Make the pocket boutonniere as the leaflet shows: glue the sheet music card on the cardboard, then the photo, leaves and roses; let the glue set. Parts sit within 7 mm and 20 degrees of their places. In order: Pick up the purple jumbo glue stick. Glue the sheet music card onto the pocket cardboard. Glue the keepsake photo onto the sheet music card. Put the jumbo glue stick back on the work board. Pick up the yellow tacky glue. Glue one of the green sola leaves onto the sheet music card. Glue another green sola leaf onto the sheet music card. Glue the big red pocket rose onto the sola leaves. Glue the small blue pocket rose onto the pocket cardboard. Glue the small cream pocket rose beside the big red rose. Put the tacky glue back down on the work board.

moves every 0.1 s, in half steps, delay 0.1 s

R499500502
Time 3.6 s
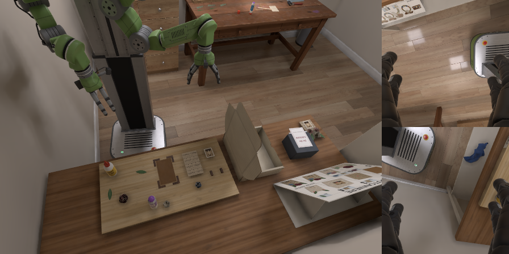C554 R411670404514599498555490417126t518426647i518574647m482574647r482426647e357635462 L524670445507599485400507500126t518574647i518426647m482426647r482574647e450636471

hold
L499498502
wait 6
R500496500 L500496500t500499500i500501500m500501500r500499500
R500480500t500506500i500494500m500494500r500506500 L500480500t500494500i500506500m500506500r500494500
R499466502t500512500i500489500m500489500r500511500 L499466502t500488500i500512500m500512500r500488500
R499472502t500511500i500489500m500489500r500511500 L499472502t500489500i500512500m500512500r500488500
R499488502t500509499i500490499m500490499r500510499 Lt500491500i500511500m500511500r500489500
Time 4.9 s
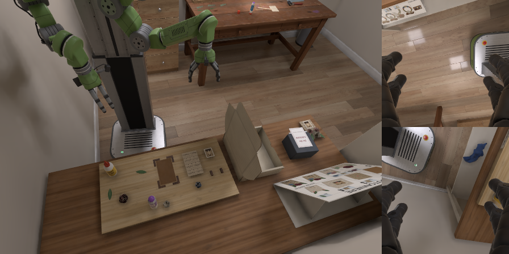C554 R411666404515599497555490417114t518435647i518565647m482565647r482435647e357633462 L524666445507599485400507500114t518565647i518435647m482435647r482565647e450634471

Rt500506500i500489500m500489500r500511500 Lt500494500i500511500m500511500r500489500
Rt500505500i500489500m500489500r500511500 Lt500495500i500504500m500504500r500496500
Rt500505500i500488500m500488500r500512500 Lt500495500i500504500m500504500r500496500
Rt500507500i500489498m500489498r500511498 Lt500496500i500500499m500500499r500500499
Rt500508500i500489493m500489493r500511493 Lt500496501i500514500m500514500r500486500
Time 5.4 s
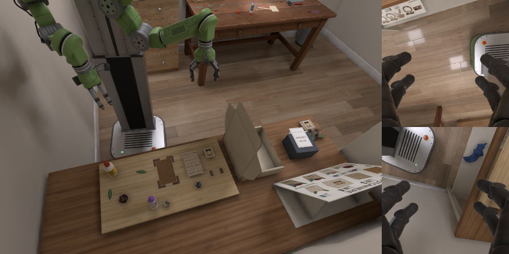C554 R411665404514599498555490417087t518445647i518549647m482549647r482451647e357632461 L524665445507599485400507500093t518555647i518446647m482446647r482554647e451633471

Rt500508500i500488487m500488487r500512487 Lt500501500i500502500m500502500r500498500
Rt500508497i500489486m500489486r500511486 L500498500500502500500t500499499i500502500m500502500r500498500
Rt500509494i500496493m500496493r500504493 L500496497500506497500t500498499i500496500m500496500r500504500
Rt500509491i500498496m500498496r500502496 L502494494501512496500
Rt500508490 L502492491499520494500
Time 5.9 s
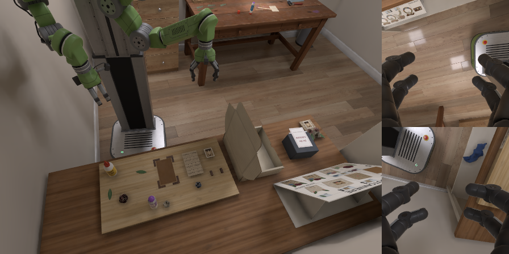C554 R411665404514599498555490417058t518459642i518533632m482533632r482467632e357632461 L524665444508599485400508503086t518552646i518450647m482450647r482550647e451633471

Rt500504493 L506490487499528492500
Rt500503495 L507486482502534488500e507504501
Rt500503496 L508482478501542486500e510506500
Rt500503501i500495499m500495499r500505499 L506480474503548484500e511506499
Rt500499502i500500499m500500499r500500499 L507478469502554481500
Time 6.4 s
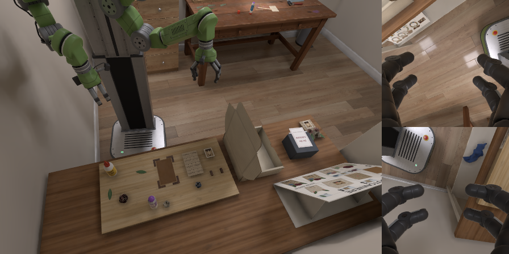C554 R411665404515599498555490417049t518467632i518532631m482532631r482468631e357632461 L526662440512598483407517532086t518551646i518449647m482449647r482551647e452633471

Rt500500499i500499499m500499499r500501499 L508474465504560480500
Ri500502500m500502500r500498500 L506470461503568477500
Rt500501497 L506468458505574475500
L504466454506578471500
L502462450508582468500
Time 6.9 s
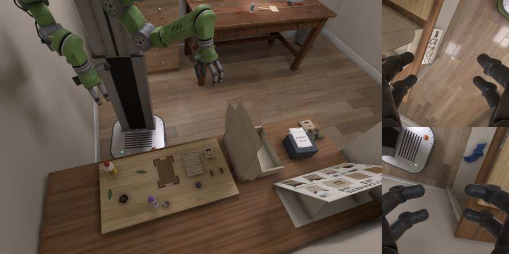C554 R411665404514599498555490417048t518468631i518531630m482531630r482469630e357632461 L528655429520595478445530578086t518551646i518449647m482449647r482551647e454633471

L497460446508586465500
L494458444509590464500
L490456443512592460500
L499500502500500500500
hold
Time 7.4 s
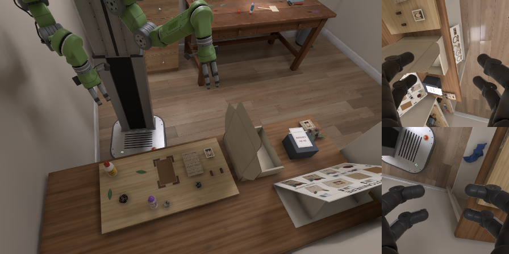C554 R411665404514599498555490417048t518468631i518532630m482532630r482468630e357632461 L528648420526592471497530595086t518551646i518449647m482449647r482551647e456631470

L497500500497500500500
hold
L497500500500500500500
hold
hold
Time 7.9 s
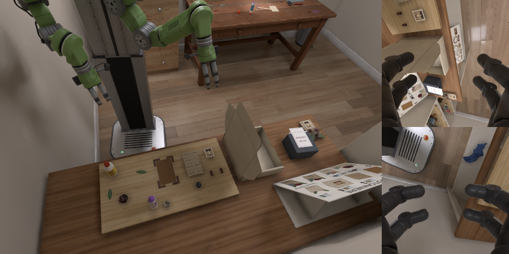C554 R411665404514599498555490417048t518468631i518532630m482532630r482468630e357632461 L528648420526592471497531595086t518551646i518449647m482449647r482551647e456632471

R498500499498496499500
R498500496497490500500
R497498495494484501500
R496496492493476502500
R496496489490470502500
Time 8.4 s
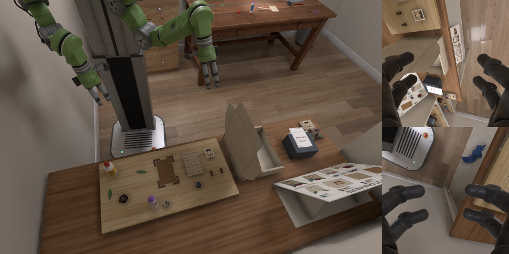C554 R411665403515599496562488422048t518468631i518532630m482532630r482468630e357632461 L528648420526592471497531595086t518551646i518449647m482449647r482551647e456632471

R495494483489464501500e501502498
R494494482486458501500e501504498
R494494479485452503500e501504498
R501504508506516499500e500500500 L499498502
hold
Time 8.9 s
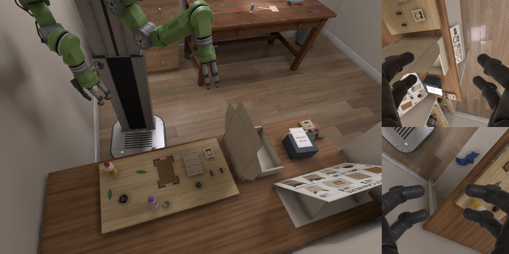C554 R410663399515598491584483448048t518468631i518532630m482532630r482468630e358632461 L528648420526592471497531595086t518551646i518449647m482449647r482551647e456632471

hold
L499500502
hold
Le503506500
hold
hold
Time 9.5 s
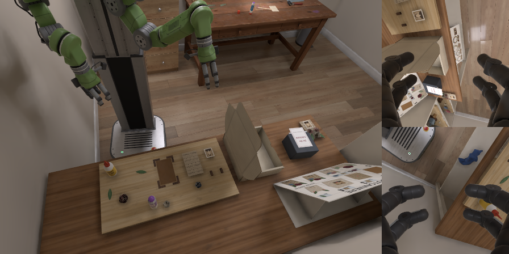C554 R411664401515599494573485434048t518468631i518532630m482532630r482468630e358632461 L528648420526592471498531595086t518551646i518449647m482449647r482551647e456632470

hold
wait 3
B501502501
B505509505
B511522512
B518536520
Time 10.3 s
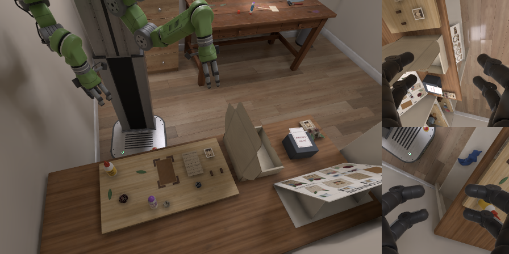C554 R412664401515599494574485434048t518468631i518532630m482532630r482468630e359632460 L530647421527592471497531595086t518551646i518449647m482449647r482551647e457632470

B524547526
B527553530
B527555531
B525551529
B522544524
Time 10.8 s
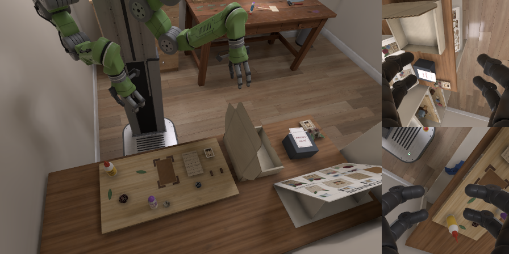C554 R450665392515599496580486442048t518468631i518532630m482532630r482468630e386632447 L565649423529592474487531594086t518551646i518449647m482449647r482551647e483632466

B517533518
B510519511
hold
hold
hold
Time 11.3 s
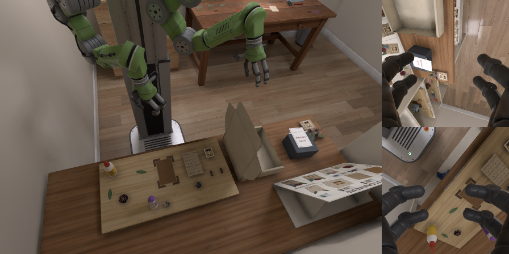C554 R465664390515599496583486446048t518468631i518532630m482532630r482468630e403632441 L579648427530592475483531594086t518551646i518449647m482449647r482551647e499632465

hold
hold
hold
hold
hold
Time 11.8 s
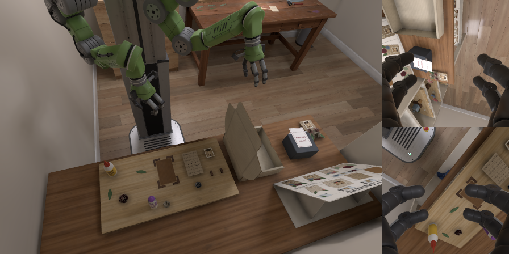C554 R465664390515599496583485446048t518468631i518532630m482532630r482468630e403632441 L578648426530592475483531594086t518551646i518449647m482449647r482551647e499632465

hold
hold
R496502502 L496500502
R499510502e500510500 L499510502e500510500
R502522501e500524500 L502524501e500524500
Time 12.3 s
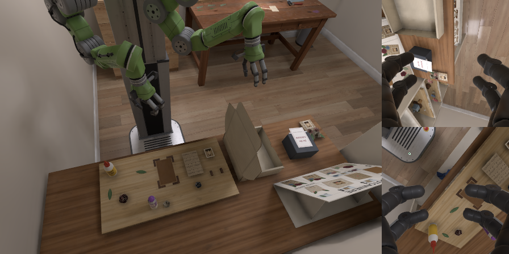C554 R464665390515599496583485446048t518468631i518532630m482532630r482468630e403632441 L578648427530592475483531594086t518551646i518449647m482449647r482551647e499632465

R500536500e500536500 L502536501e500536500
R500546500e500544500 L500546500e499544502
R500554500e500550500 L497552500e497550500
R499552502e500552500 L497552500e499552502
R497548500e500550500 L499548502e500550500
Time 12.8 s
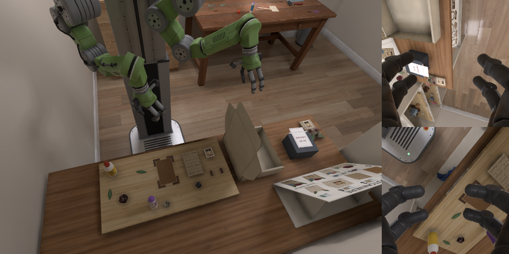C554 R465676390515599497583485446048t518468631i518532630m482532630r482468630e403642441 L578660427530592475483531594086t518551646i518449647m482449647r482551647e499642465

R497544500e500546500 L499546502e500546500
R500544500e500544500 L499544502e500546500
R500544500e500544500 L500542500e500544500
R499544502e500544500 L500542500e500544500
R499544502e500546500 L497544500e500544500
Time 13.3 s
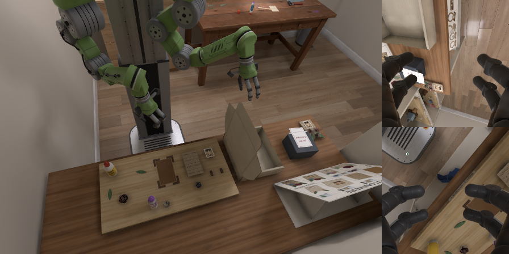C554 R465688390515599496583485446048t518468631i518532630m482532630r482468630e403654441 L578671427530592475483531594086t518551646i518449647m482449647r482551647e499654465

R499544502e500546500 L497546500e500546500
R499546502e500546500 L499546502e500546500
R499542502e500544500 L499542502e500544500
R500542500e500542500 L499540502e500544500
R500534500e501538498 L499534502e503538500
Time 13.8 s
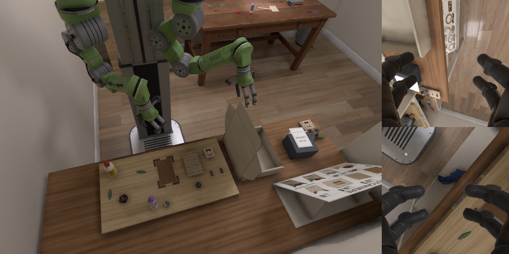C554 R465699390515599496583485446048t518468631i518532630m482532630r482468630e403666441 L578683427530592475483531594086t518551646i518449647m482449647r482551647e499666465

R497524500e503530500 L500524500e504530498
R499510502e503516500 Le504516498
Re501504498
hold
hold
hold
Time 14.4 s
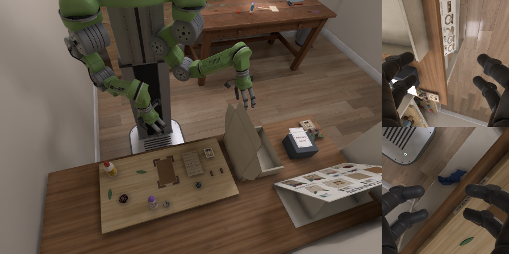C554 R465704390515599496583485446048t518468631i518532630m482532630r482468630e403672441 L578687426530592475483531594086t518551646i518449647m482449647r482551647e499672465

R496496486490472502500 L510456488490522490500e520504491
R493492474482442503500e504500498 L523412475482542478500e537498486
R491490467478428505500e505504497 L525386469478552470500e551492485
R492492465477428507500e504506498 L518386468478552470500e554488490
R494488467475430508500e503498497 L512384469479550465500e562492491
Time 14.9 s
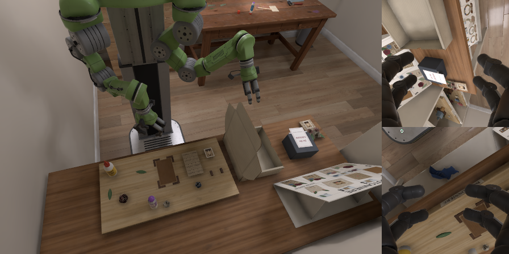C554 R463702385515598490597483483048t518468631i518532630m482532630r482468630e404672440 L582670421534583456515542590086t518551646i518449647m482449647r482551647e506671463

R492488468474430510500 L508384471482550459500e565494493
R491488470474430513500e501502498 L502384468485552452500e539496496
R491488470476430514500 L498388465490554446500
R491488470477432515500 L490398456497556441500
R491488470477436515500 L480410448500556436500
